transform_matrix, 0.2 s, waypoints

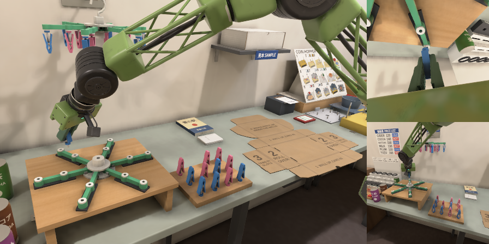R 1126 101 149, 52 -19 -83, 35 94 0, 12. Base. Camera 752 712 497, 8 -92 -40, -99 -11 7
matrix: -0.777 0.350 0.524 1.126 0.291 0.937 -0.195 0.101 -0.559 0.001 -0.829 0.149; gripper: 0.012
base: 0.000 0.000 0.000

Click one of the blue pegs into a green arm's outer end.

matrix: -0.777 0.350 0.523 1.145 0.291 0.937 -0.194 0.094 -0.558 0.001 -0.830 0.144; gripper: 0.000
